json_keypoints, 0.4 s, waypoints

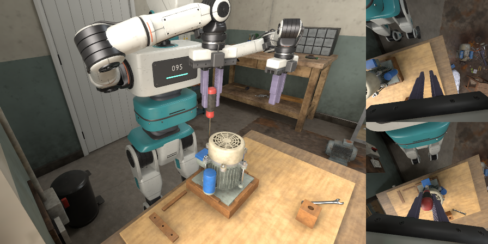R 364 -18 333, 0 0 -100, 34 94 0, 28. L 396 293 269, 0 0 -100, -1 100 0, 18. Base. Camera 806 -425 597, -72 49 -49, 57 82 -2
{"right": {"points": [364.5, -17.9, 453.0, 356.3, -41.1, 333.1, 372.6, 4.5, 332.9]}, "left": {"points": [396.4, 292.5, 389.2, 396.2, 311.3, 269.2, 396.7, 273.7, 269.2]}, "base": [0.0, 0.0, 0.000]}

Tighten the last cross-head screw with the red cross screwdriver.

{"right": {"points": [364.7, -18.8, 449.4, 367.8, -28.6, 329.4, 361.6, -9.3, 329.4]}, "left": {"points": [396.3, 292.8, 389.4, 396.1, 311.6, 269.4, 396.5, 274.0, 269.4]}, "base": [0.0, -0.1, 0.000]}
